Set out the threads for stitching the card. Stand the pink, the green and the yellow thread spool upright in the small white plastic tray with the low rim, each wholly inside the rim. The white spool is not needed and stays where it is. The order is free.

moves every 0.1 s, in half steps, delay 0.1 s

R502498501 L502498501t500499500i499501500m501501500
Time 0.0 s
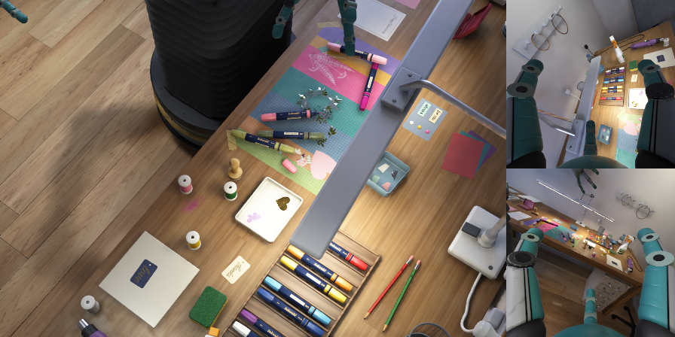C563 R387739481588507452452509413142t500418647i571541647m429541647e346718578 L536707421490529405402511514142t500582647i571459647m429459647e481658481

L495504487501502498500t500491500i492505500m508505500
L484512460502504497500t500488500i490506500m510506500
L468526441506508492500t500489500i490505500m510505500
L454540434512514486500t500492500i490505500m510505500
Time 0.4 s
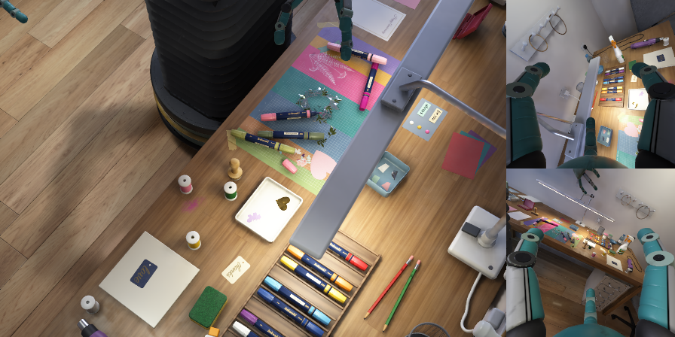C563 R387739481588507452452509413142t500418647i571541647m429541647e346718578 L534709416488531406402513517125t500570647i561465647m439465647e478662480

L444552451517520480500t500494500i490505500m510506500
R503496502 L440562475517526475500t500495500i491506500m509506500
L438568501518528474500t500495500i491506500m509506500
L439570514518530474500t500493500i490506500m510506500
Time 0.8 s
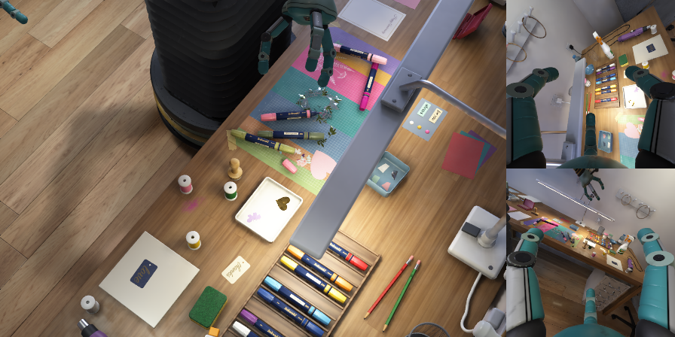C563 R387739481588507452452509413142t500418647i571541647m429541647e346718578 L523720409480543412408524532103t500563647i550471647m450471647e471672477

L439570518519532477500t500492500i490506500m510505500
L440572519519532477500t500491500i490506500m510506500
L444570514516534477500t500492500i490506500m510506500
L445568505515534479500t500492500i489506500m510506500
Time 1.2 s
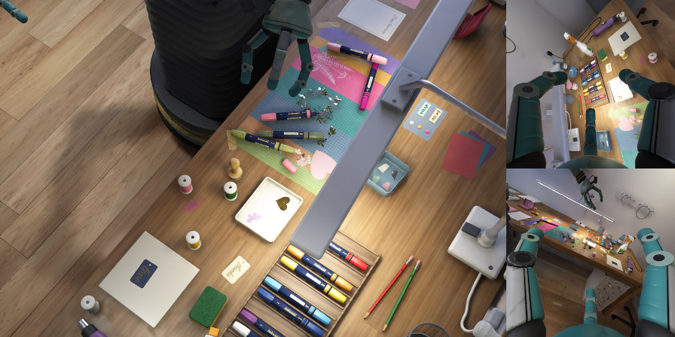C563 R387739481588507452452509413142t500418647i571541647m429541647e346718578 L511733413471556422421532552077t500553647i538478647m462478647e464680477

L447564495515536479500t500492500i490506500m510506500
L449562489515536481500t500489500i495503500m505503500
L450562485515536481500t500488500i496502500m505502500
L451564483514536483500t500488500
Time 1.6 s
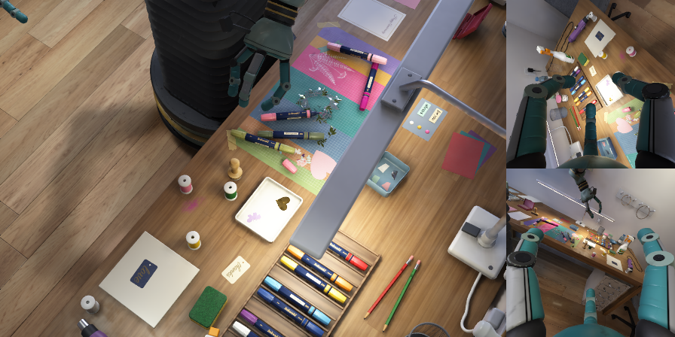C563 R387739481588507452452509413142t500418647i571541647m429541647e346718578 L501745411463566435438535571056t500540647i530483647m470483647e461689475

L451564483511538484500t500498499i495503499m505503499
L453566484510540485500t500495498i491505497m509505497
L454566485512540486500t500497500i500500499m499500500
L455568484511540488500i503498501
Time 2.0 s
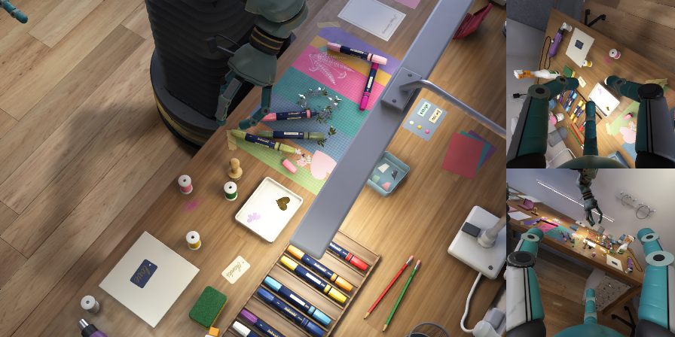C563 R387739481588507452452509413142t500418647i571541647m429541647e346718578 L492758409456575450461534585042t500533646i523487645m477487645e460699473

L457570482511540488500
L457572482510540490500m498499500
L457578482509536491500
L458586483506530495500
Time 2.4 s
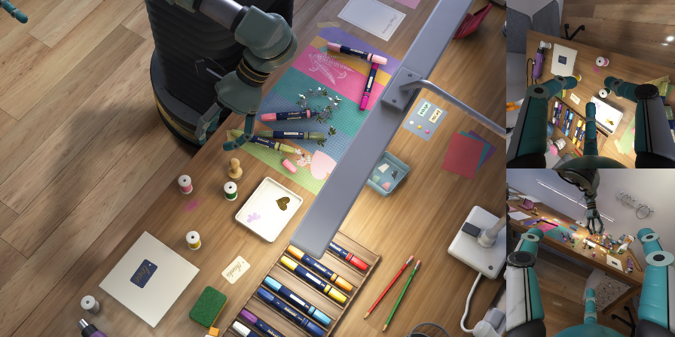C563 R387739481588507452452509413142t500418647i571541647m429541647e346718578 L484771405452581466485530594048t500532647i528484647m472484646e461708470

L461588485504520498500
L469580488
L480556491
L491528496500500500500
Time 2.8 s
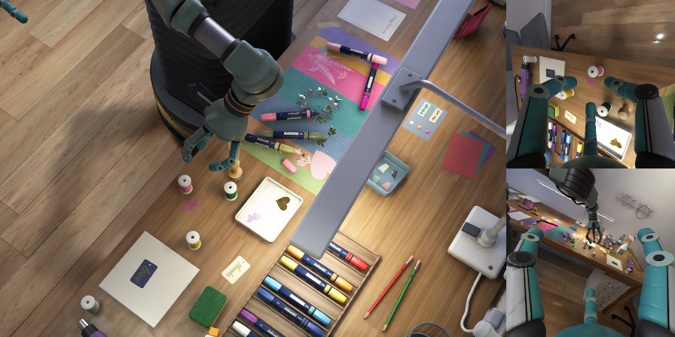C563 R387739481588507452452509413142t500418647i571541647m429541647e346718578 L477786403450582473494528596048t500532647i528484647m472484646e461719469

hold
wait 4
L503496502
L503494502
L503494502
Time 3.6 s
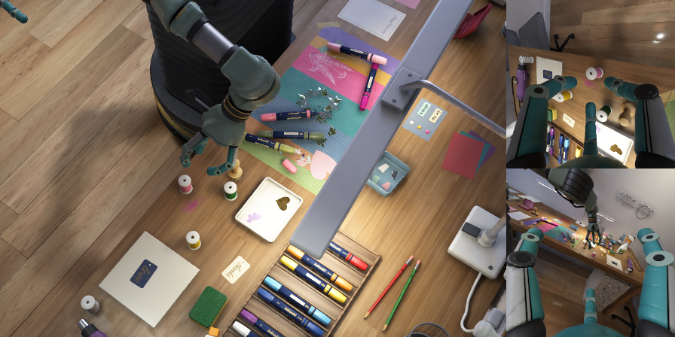C563 R387739481588507452452509413142t500418647i571541647m429541647e346718578 L477787403450582473494528596048t500532647i528484647m472484646e461720469

hold
hold
L486518492
L467540484
L453562480
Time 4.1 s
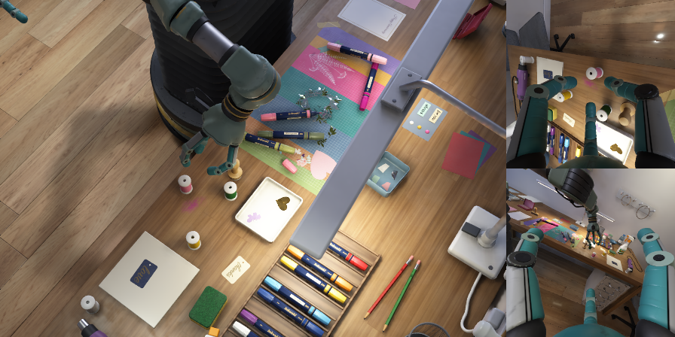C563 R387739482588507452452509413142t500418647i571541647m429541647e346718578 L476788402450582473494528596048t500532647i528484647m472484646e461722469

L452568478
L464562482
L476550488
L489530495
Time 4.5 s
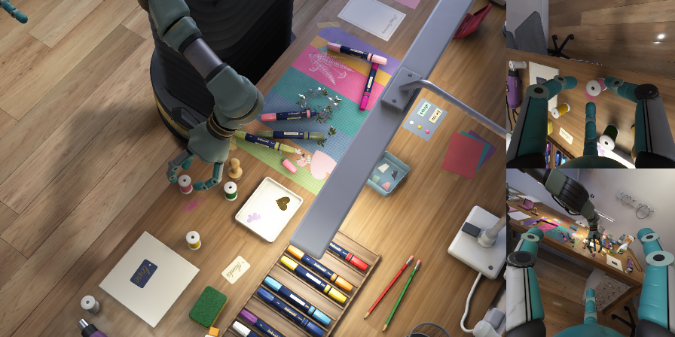C563 R387739481588507452452509413142t500418647i571541647m429541647e346718578 L468800398450582473494528596048t500532647i528484647m472484646e461731470

hold
hold
hold
Lt500495501m503502501
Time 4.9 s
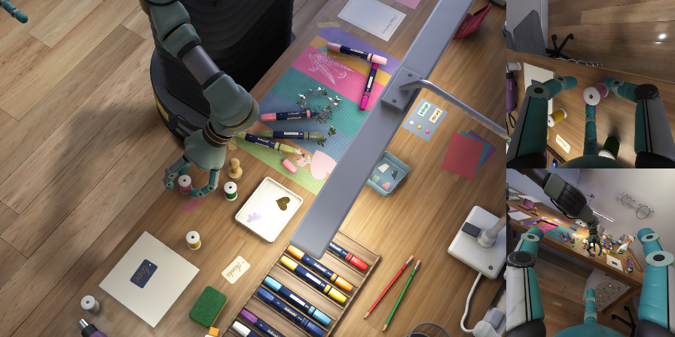C563 R387739481588507452452509413142t500418647i571541647m429541647e346718578 L467803398450582473494528596048t500532647i528484647m472484646e461732471

hold
Lt500495501m506503499
Lt500493500m507504498
Lt500493499m507504498
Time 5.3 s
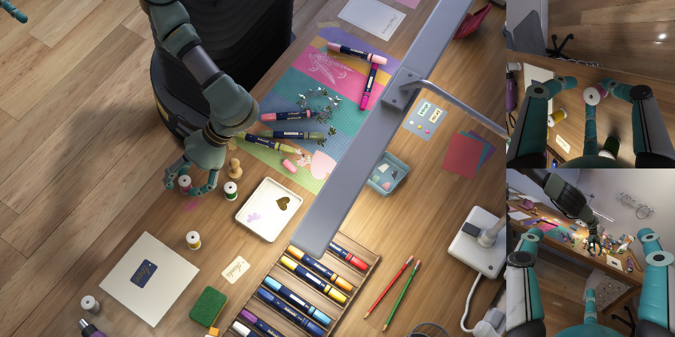C563 R387739481588507452452509413142t500418647i571541647m429541647e346718578 L467803398450582473494528596039t500526648i528484647m478487646e461733471

Lt500492499m506504498
Lt500492498m506503498
Lt500492498m506503498
Lt500492498m505503498
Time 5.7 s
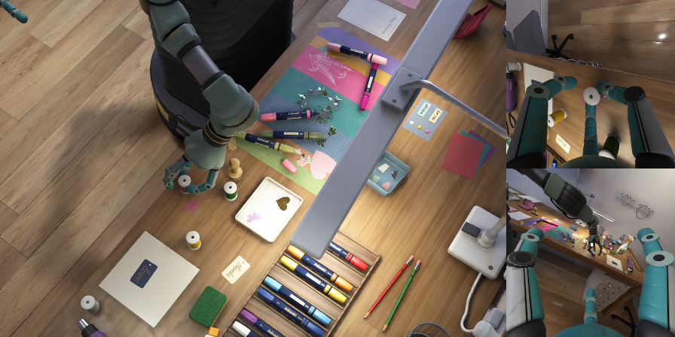C563 R387739481588507452452509413142t500418647i571541647m429541647e346718578 L467803398450582473494528596028t500516646i528484647m484490644e461732471

Lt500493498m505504498
Lt500493499
Lt500493499
Lt500493498
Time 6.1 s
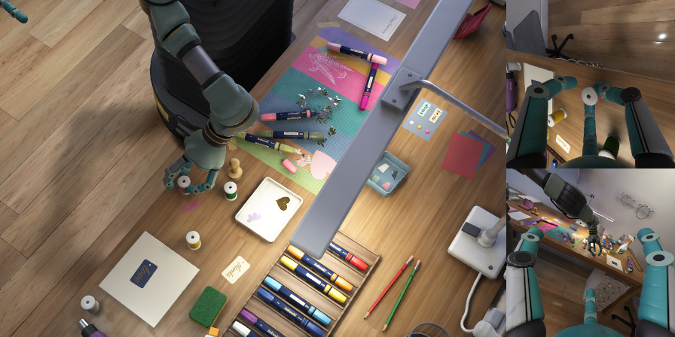C563 R387739481588507452452509413142t500418647i571541647m429541647e346718578 L467803398450582473494528596026t500513647i528484647m485489645e461732471

L502494501t500492497
L504478501t500493497m505506497
L507456500
L517434497498494499500
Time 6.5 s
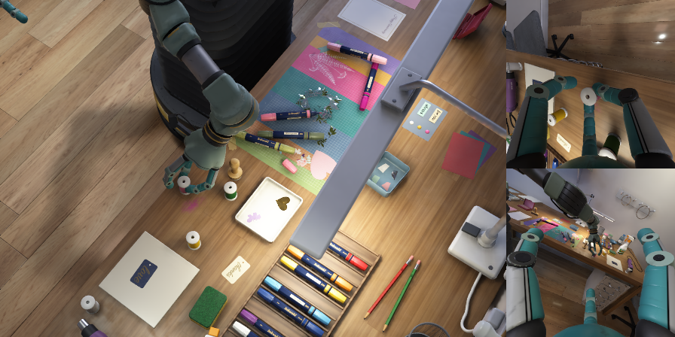C563 R387739481588507452452509413142t500418647i571541647m429541647e346718578 L467800398450582473494528596026t500511647i528484647m485488645e461730471

L533424491498488499500
L556434486500476500500
L578454479500464500500
L590476475500456500500
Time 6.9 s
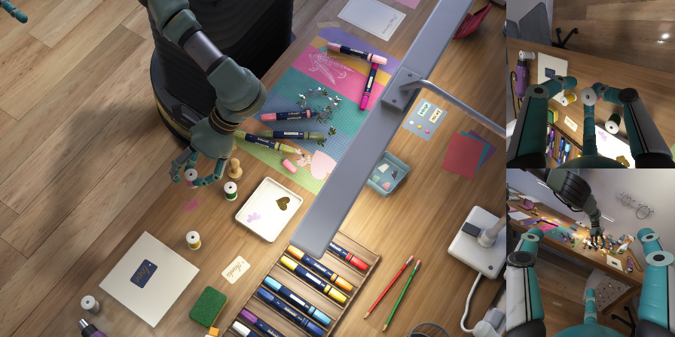C563 R387739482588507452452509413142t500418647i571541647m429541647e346718578 L475789395454582466482529594026t500511647i528484647m485488645e461723469

L594488473499454502500
L597494473499456502500
L596496474500456500500
L594498473500456500500
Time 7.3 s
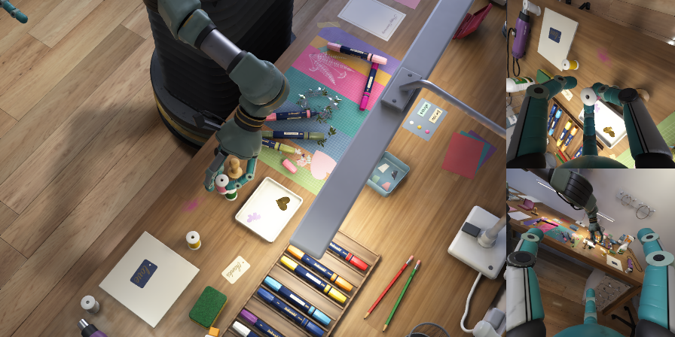C563 R387739481588507452452509413142t500418647i571541647m429541647e346718578 L492788390465582455457529586026t500511647i528484647m485488645e466723465

L594498473498454499500
L597498473498454499500
L593502475498458499500
L575520479500470500500
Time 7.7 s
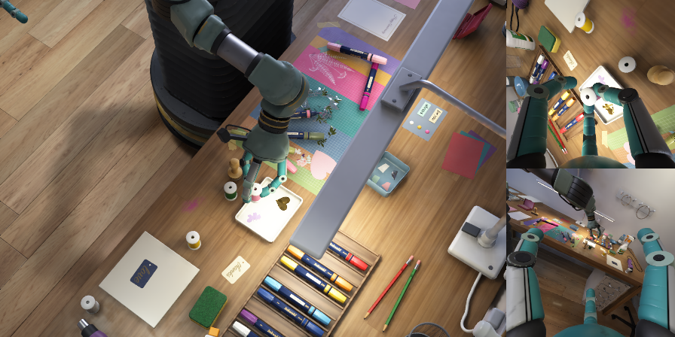C563 R387739481588507452452509413142t500418647i571541647m429541647e346718578 L509788384479582446435529570026t500511647i528484647m485488645e471725462

L554536486500482500500
L529532493
hold
hold
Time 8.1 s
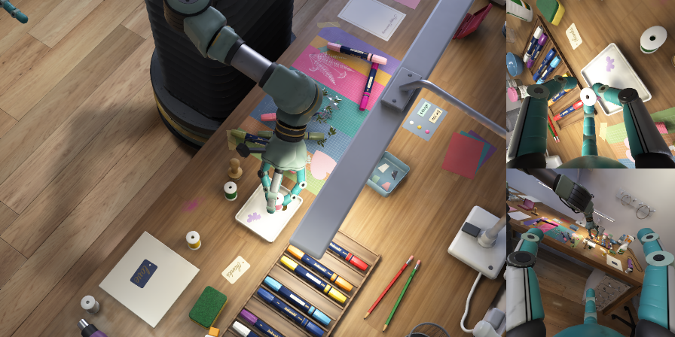C563 R387739481588507452452509413142t500418647i571541647m429541647e346718578 L517793382483582445430529565026t500511647i528484647m485488645e475729460

hold
hold
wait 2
L499498502
hold
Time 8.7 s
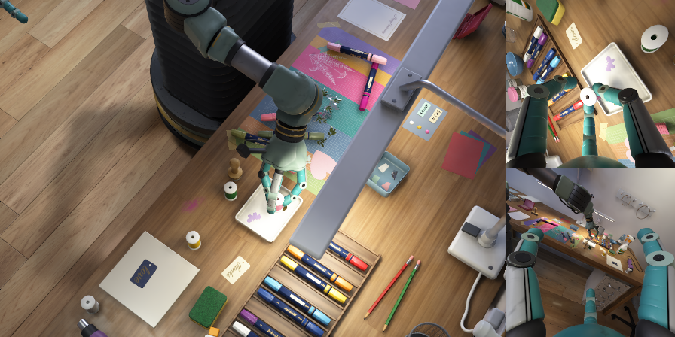C563 R387739481588507452452509413142t500418647i571541647m429541647e346718578 L516793382483582445430529565026t500511647i528484647m485488645e475729460

hold
hold
L500514503499498502500
L500528503
L502538504
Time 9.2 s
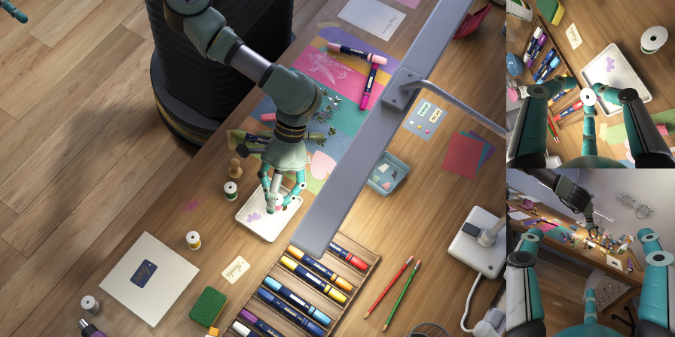C563 R387739481588507452452509413142t500418647i571541647m429541647e346718578 L516795382483582445429529565026t500511647i528484647m485488645e475731460

L503534502
L503528502
L500520503
L499510502
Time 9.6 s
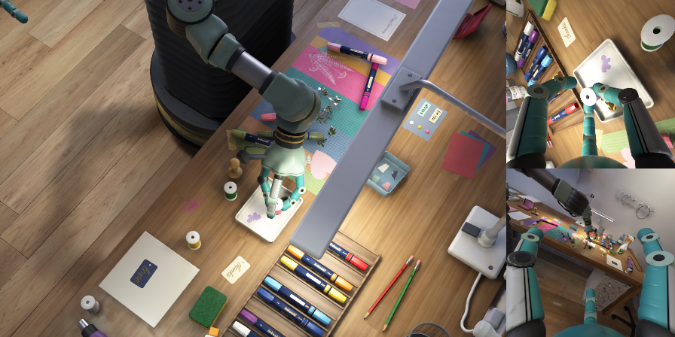C563 R387739481588507452452509413142t500418647i571541647m429541647e346718578 L516801383483581445429529564026t500511647i528484647m485488645e476735460

hold
hold
hold
Lt500495498m504505498
Lt500498499m501502499
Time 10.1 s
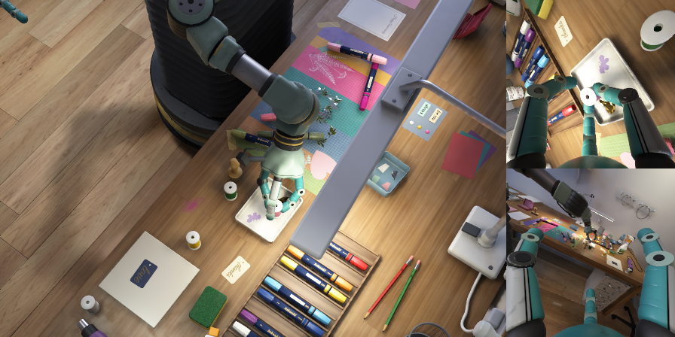C563 R387739481588507452452509413142t500418647i571541647m429541647e346718578 L516802383483581444429529564026t500511647i528484647m485488645e476736460

Lt500501500m499500500
Lt500502500i502499500m498499500
Lt500504500i504498500m497499500
Lt500504500i505497500m496498500
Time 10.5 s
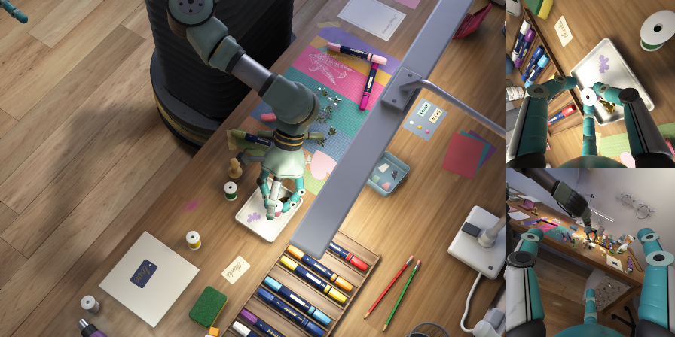C563 R387739481588507452452509413142t500418647i571541647m429541647e346718578 L516802383483581444429529564029t500513647i529483647m483487645e476736460

Lt500516500i506496500m491497501
Li503498500m493498501
Li499500499m496500501
Li496502500m498501501
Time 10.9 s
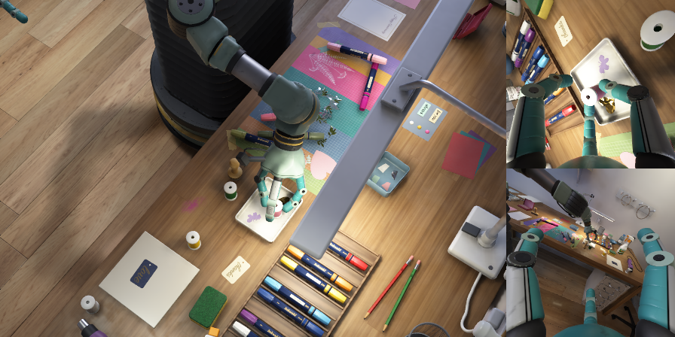C563 R387739481588507452452509413142t500418647i571541647m429541647e346718578 L516802383483581444429529564048t500528647i534480647m476484646e476736460

Li495503500
Li494504500
Li495503500
hold
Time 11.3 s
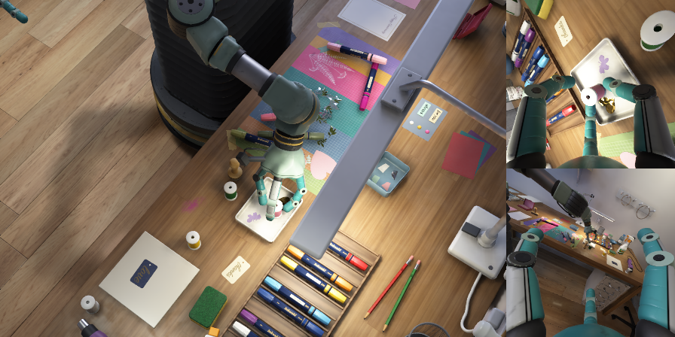C563 R387739481588507452452509413142t500418647i571541647m429541647e346718578 L516802383483581444429529564045t500530647i528484647m475485647e476736460

hold
hold
L502478501t500502500i502499500m498499500
L500458503
L495430507
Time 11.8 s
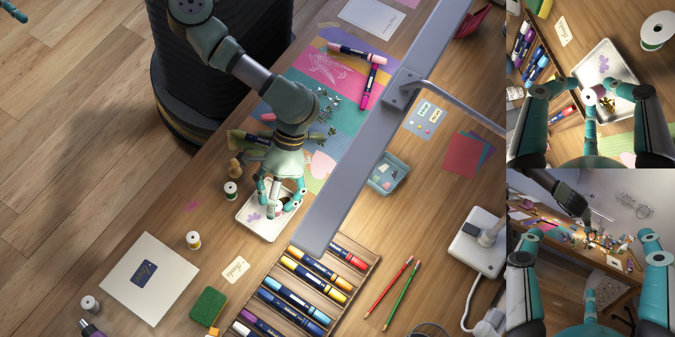C563 R387739481588507452452509413142t500418647i571541647m429541647e346718578 L516801382483581444429529564045t500531647i527484647m474485647e475734460

L485420519
L460432543501498498500
L436456567503498500500
L419480585
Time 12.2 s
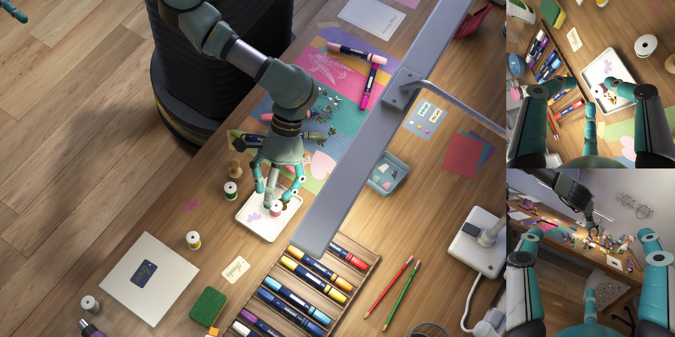C563 R387739481588507452452509413142t500418647i571541647m429541647e346718578 L512789387483582445429529564047t500532647i528484647m473484647e467725465

L419492585
L430506566
L447516541
L471516521
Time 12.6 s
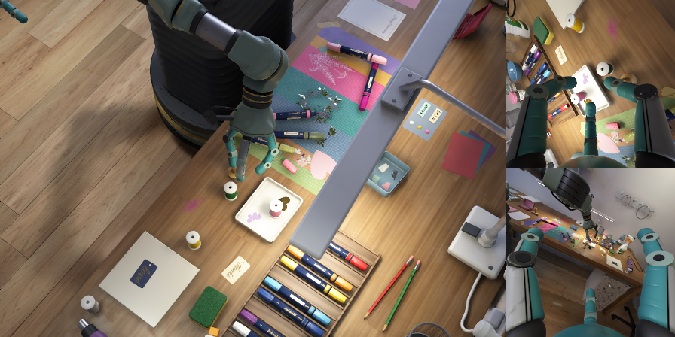C563 R387739482588507452452509413142t500418647i571541647m429541647e346718578 L498788400484582445429529564048t500532647i528484647m473484647e454725476

hold
hold
hold
hold
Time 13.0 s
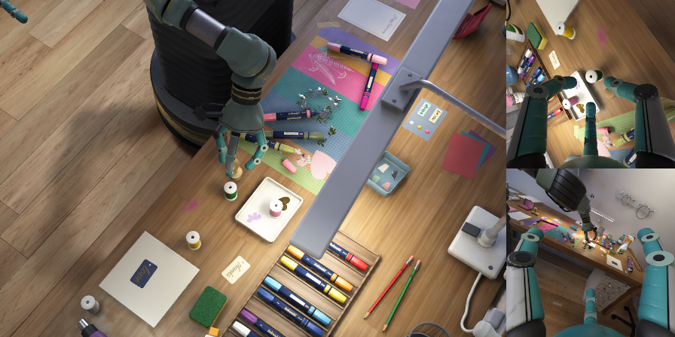C563 R387739481588507452452509413142t500418647i571541647m429541647e346718578 L495790402484582445429528564048t500532647i528484647m473484647e453725478

hold
hold
L503498500
hold
L503498500
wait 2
L497514483501498498500
L491532467
L488550458
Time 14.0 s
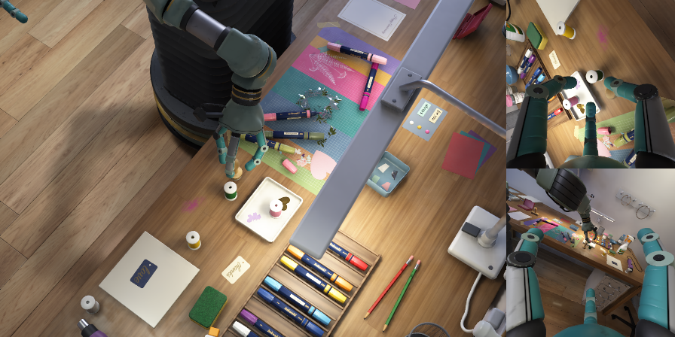C563 R387739482588507452452509413142t500418647i571541647m429541647e346718578 L495791400484582445428529564048t500532647i528484647m473484647e454727477

L490556462
L493552471
L495542482
L499524492
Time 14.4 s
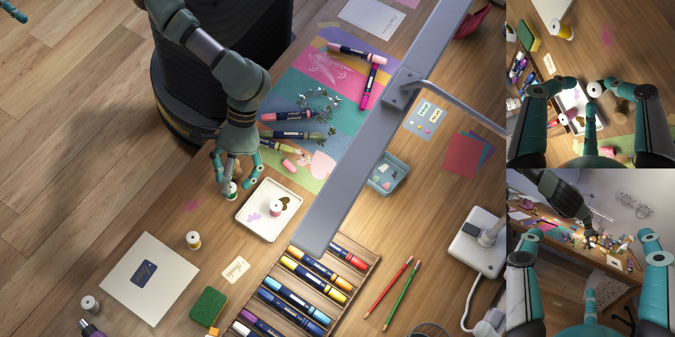C563 R387739481588507452452509413142t500418647i571541647m429541647e346718578 L493801393485583446428528564048t500532647i528484647m473484647e457735476

hold
hold
hold
Lt500495501m503502501
hold
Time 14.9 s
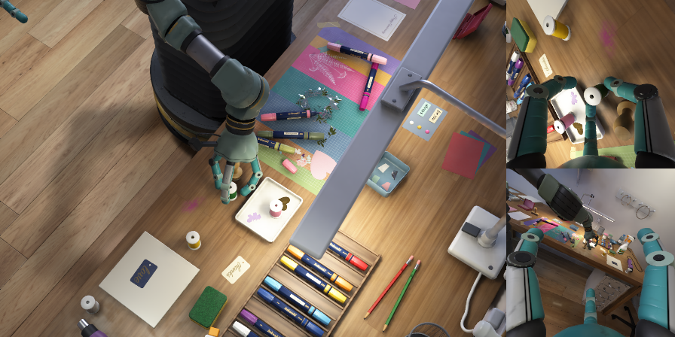C563 R387739481588507452452509413142t500418647i571541647m429541647e346718578 L492803393485582446428529564047t500532647i528484647m473484647e457736475

Lt500494501m507504498
Lt500493500m507504498
Lt500492499m507504498
Lt500491498m506503498
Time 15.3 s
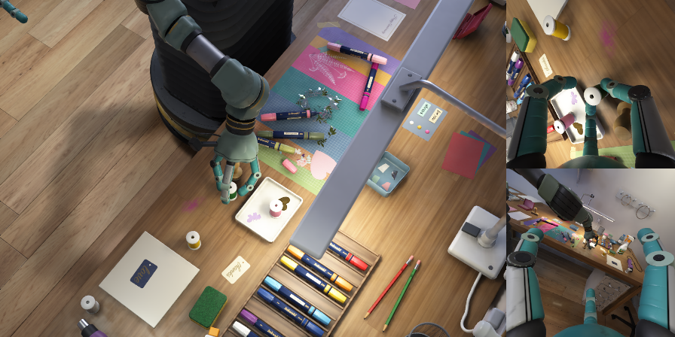C563 R387739481588507452452509413142t500418647i571541647m429541647e346718578 L492803393485582446428529564037t500523648i528484647m480488646e457736476

Lt500491498m506503498
Lt500492498m506503498
Lt500492498m506503498
Lt500492498m505504498
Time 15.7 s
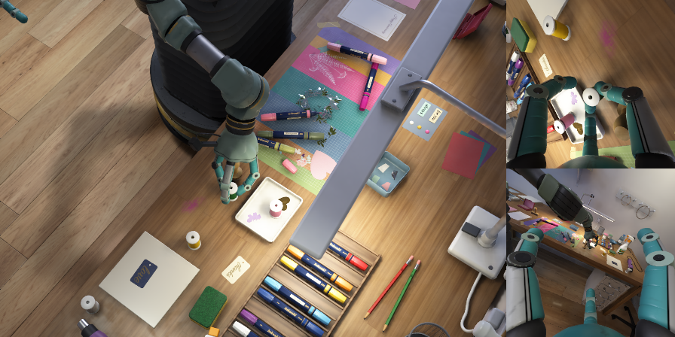C563 R387739481588507452452509413142t500418647i571541647m429541647e346718578 L492803393485582446428529564027t500515646i528484647m485490644e457736476

Lt500492497m505505497
Lt500492497
hold
L502496501
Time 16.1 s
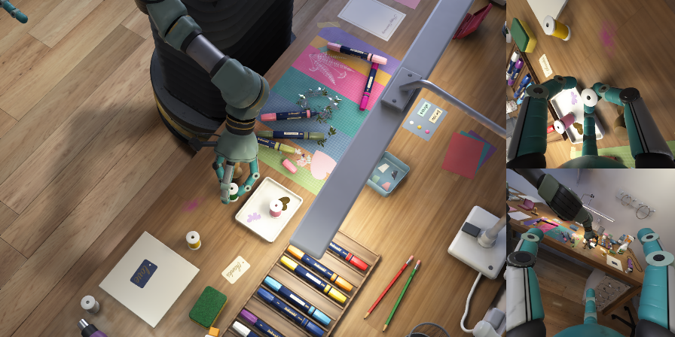C563 R387739481588507452452509413142t500418647i571541647m429541647e346718578 L492803393485582446428529564026t500512646i528484647m485488645e457736476

L503482500m505507497
L506462499
L513442492500502500500
L523434482500506500500
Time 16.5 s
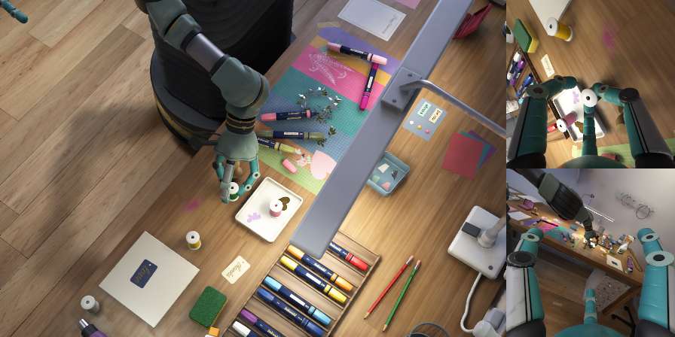C563 R387739481588507452452509413142t500418647i571541647m429541647e346718578 L493800392485582446428529564026t500512646i528484647m485488645e457732475

L545442460499512502500
L562460443500516503500
L575478431499518502500
L575490428499518502500
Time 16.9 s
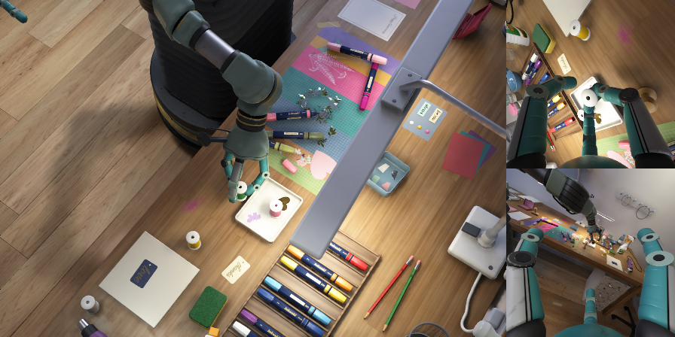C563 R387739482588507452452509413142t500418647i571541647m429541647e346718578 L500791385480582447433528569026t500511646i528484647m485488645e467727465

L566496436499514502500
L554498450499510502500
L534496472
L517496490
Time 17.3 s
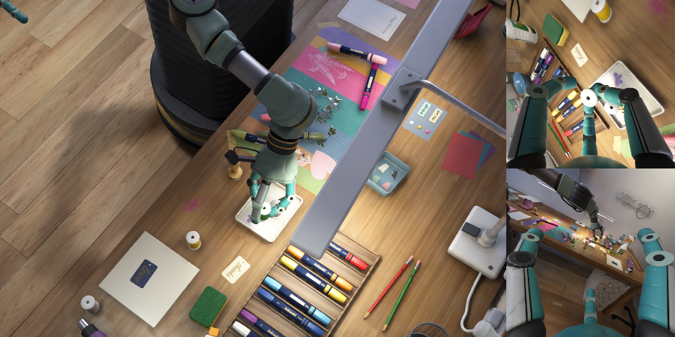C563 R387739481588507452452509413142t500418647i571541647m429541647e346718578 L511790374475582448439528574026t500511646i528484647m485488645e481728456

hold
hold
hold
hold
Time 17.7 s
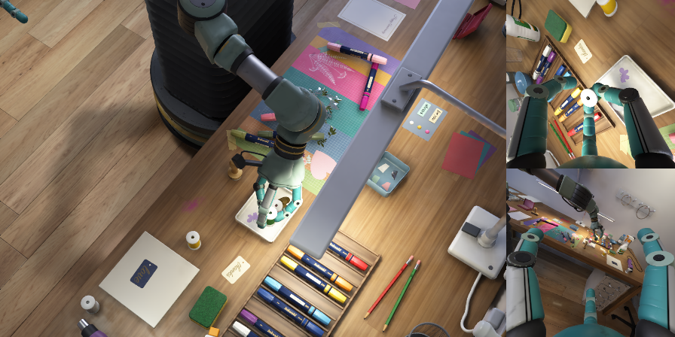C563 R387739481588507452452509413142t500418647i571541647m429541647e346718578 L512790373475582448439528574026t500511646i528484647m485488645e482728456

hold
L499518502
L496538502498502499500
L496552502
L499550502
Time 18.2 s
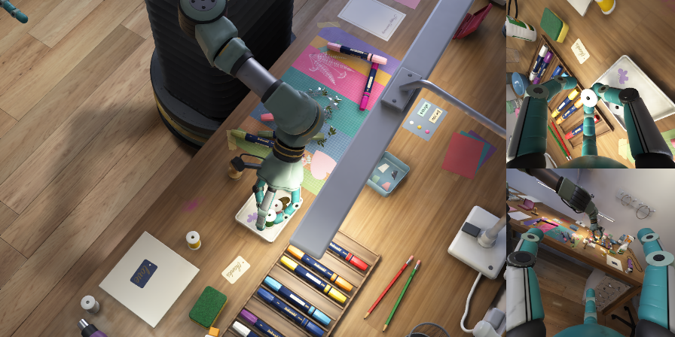C563 R387739481588507452452509413142t500418647i571541647m429541647e346718578 L512796373475582448440529574026t500511646i528484647m485488645e482732456

L499540502
L500530503
L500516503
hold
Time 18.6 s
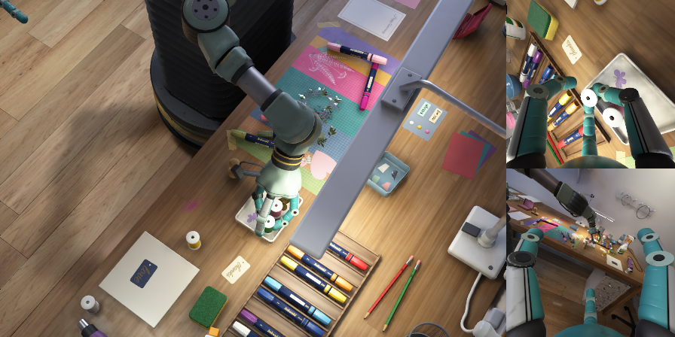C563 R387739481588507452452509413142t500418647i571541647m429541647e346718578 L512802373475582448440529574026t500511646i528484647m485488645e483737457

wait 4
L500496503
hold
hold
L500496503t500497499m503504499
Lt500499500m501500500
Lt500501500i501499500m499499500
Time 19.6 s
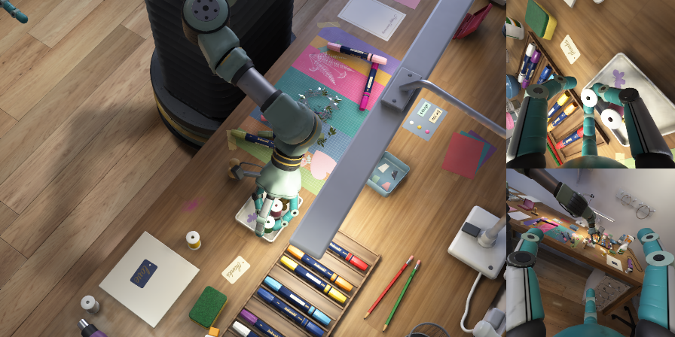C563 R387739481588507452452509413142t500418647i571541647m429541647e346718578 L511802373475582448440529574026t500512647i528484647m485488645e483737457

Lt500503500i503498500m498499500
Lt500504500i504498500m496499500
Lt500513500i507496500m492497500
Lt500515500i504498500m492498501
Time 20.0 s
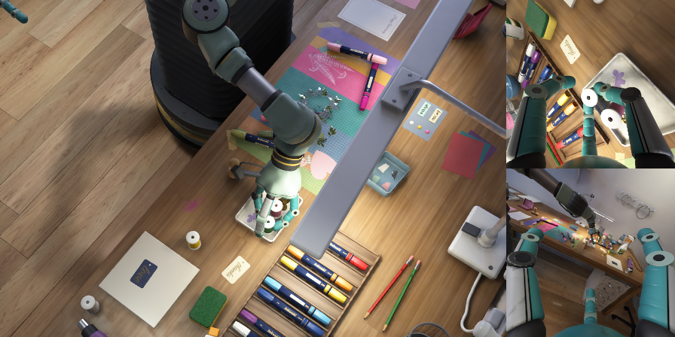C563 R387739481588507452452509413142t500418647i571541647m429541647e346718578 L511802373475582448440529574033t500516647i531482647m482486645e483737457

Li501500500m495500501
Li497502500m497501501
Li495503500
Li494504500
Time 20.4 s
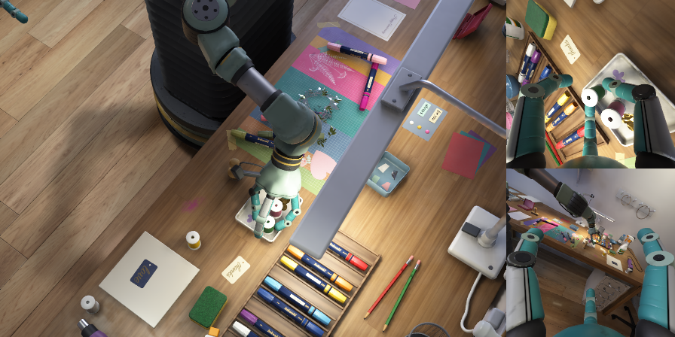C563 R387739481588507452452509413142t500418647i571541647m429541647e346718578 L511802373475582448440529574048t500529647i532481647m475485646e483737457

Li494503500
hold
hold
hold
